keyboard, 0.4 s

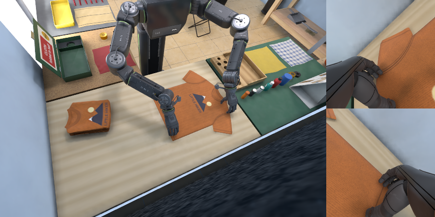R 118 799 317, 0 100 -1, 42 -1 -91, 57, tips 13 5 105, 18 75 105, 3 74 105, -10 75 102, -23 77 91. L 454 800 462, -1 100 0, -42 0 91, 57, tips 13 -5 105, 18 -75 106, 3 -74 105, -10 -75 102, -23 -77 91. Base. Camera 819, 7 88 48, 100 -8 0

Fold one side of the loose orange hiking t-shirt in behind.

R> f4 x1 L> f5 s1
